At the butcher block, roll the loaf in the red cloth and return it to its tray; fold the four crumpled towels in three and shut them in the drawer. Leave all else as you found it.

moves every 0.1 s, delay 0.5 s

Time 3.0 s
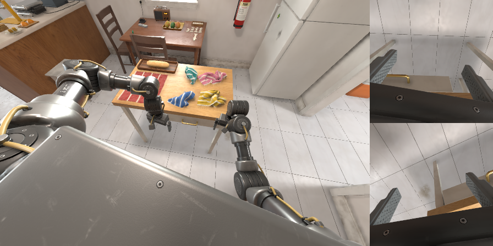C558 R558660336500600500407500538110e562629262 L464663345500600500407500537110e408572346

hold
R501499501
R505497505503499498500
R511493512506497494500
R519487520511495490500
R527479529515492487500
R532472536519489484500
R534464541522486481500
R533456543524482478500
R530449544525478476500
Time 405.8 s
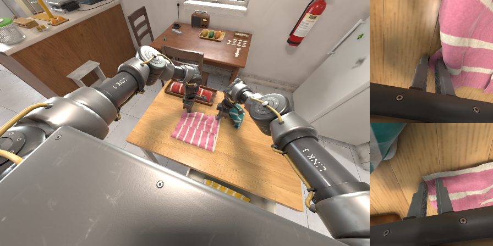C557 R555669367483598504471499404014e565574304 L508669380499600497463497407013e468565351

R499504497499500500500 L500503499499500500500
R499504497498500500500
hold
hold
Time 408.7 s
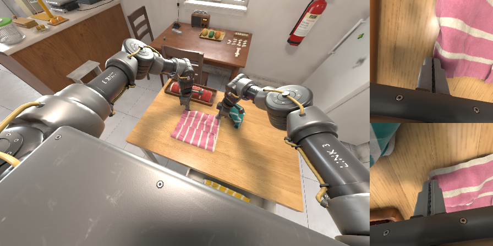C558 R554664365485599505469501405002e574567304 L505663383508600496466500406002e457560354

R493482481502501497500 L491482485502500495500
R493485479502501497500 L490485482503501496500
R492487477503501497500 L490487478503501497500e473488497
R492488475503501497500 L489488475503501497500
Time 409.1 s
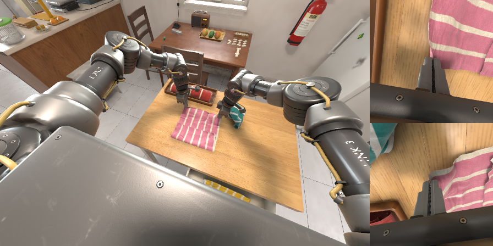C558 R553657361488599508467504406002e582559304 L502655381516599498466503406002e445555355

R492489474503501497500 L489488474503501497500
R492490476503501497500 L490490475503501497500
R494493482502501497500 L492493481503501498500
R496495488502501497500 L494495487503500498500
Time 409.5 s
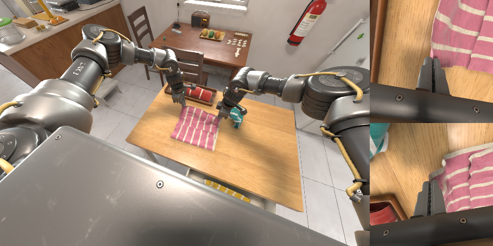C558 R550649353493599513465510407002e591551302 L498647375524597501466509406002e430550355

R498498494
L499499498
hold
hold
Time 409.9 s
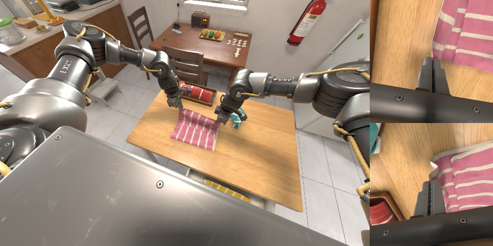C558 R547646345497599517464515408002e593548302 L495644367527596504466514407002e422548354

hold
R496502488502500499500 L495503488502500500500
R492505477503501498500e498501501 L491506477504500500500e493503499
R489507471504501498500e496503501 L488508469505500500500e488507498
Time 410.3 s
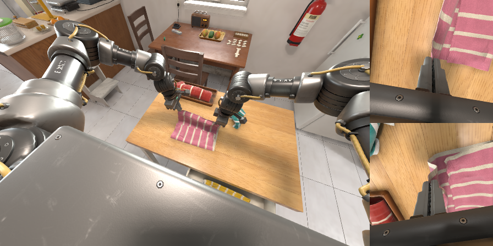C558 R546644342500598518464517408002e593547302 L493643363529596507466517408002e419548353

R489508472504501498500e493504503 L489508471505500500500e491509498
R491509474504501498500 L490510473504499500500e494511498
R492511476503501497500 L491512476504499500500e497510499
R493512479503501497500 L492513479504499500500
R493514480503500498500 L492515480504500500500
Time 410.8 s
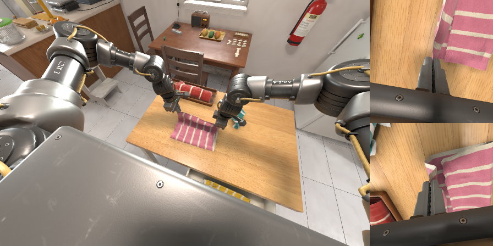C558 R545645338501598520464519409002e593548301 L492644359529595509466519408002e417548352

R494516482503500498500 L492517481504500501500
R494518483503500498500 L493518482504499501500
R496518485503501497500 L495518485504499501500
R497517487503500498500 L495518487503499500500
